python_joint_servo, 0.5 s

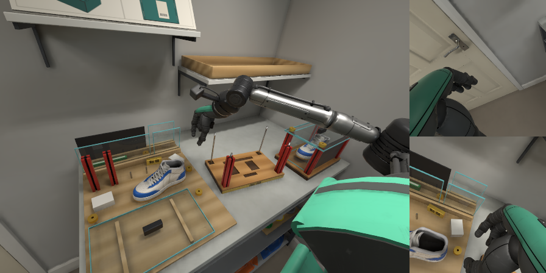R joints 90 93 -75 119 74 -62 52, 486 -377 194, 8 20 -98, 95 -30 2, 22, tips 15 21 124, 15 73 126, 6 43 74, -10 40 66, -21 39 60. L joints 90 67 -38 116 79 -106 40, 445 286 371, 0 1 -100, -100 0 0, 96, tips 15 12 123, 21 -106 124, 4 -106 125, -13 -107 122, -28 -104 102. Torso joints 237. Base. Head -42 26. Camera 129 -61 491, 61 -60 -52, -66 -75 9
right.servo_j([1.575, 1.628, -1.309, 2.078, 1.293, -1.080, 0.902])
right.gripper.move(0.022)
right.move_thumb(0.015, 0.021, 0.124)
right.move_index(0.015, 0.073, 0.126)
right.move_middle(0.006, 0.043, 0.074)
right.move_ring(-0.010, 0.040, 0.066)
right.move_little(-0.021, 0.039, 0.060)
left.servo_j([1.579, 1.161, -0.663, 2.022, 1.383, -1.854, 0.699])
left.gripper.move(0.096)
left.move_thumb(0.015, 0.012, 0.123)
left.move_index(0.021, -0.106, 0.124)
left.move_middle(0.004, -0.106, 0.125)
left.move_ring(-0.013, -0.107, 0.122)
left.move_little(-0.028, -0.104, 0.102)
torso.move(0.237)
base.move(0.000, 0.000, 0.000)
head.move(-0.728, 0.451)

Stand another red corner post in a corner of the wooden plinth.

right.servo_j([1.614, 1.243, -1.365, 1.962, 1.121, -1.166, 1.129])
right.move_ring(-0.010, 0.041, 0.066)
right.move_little(-0.021, 0.040, 0.059)
left.servo_j([1.572, 1.164, -0.664, 2.025, 1.383, -1.848, 0.699])
torso.move(0.238)
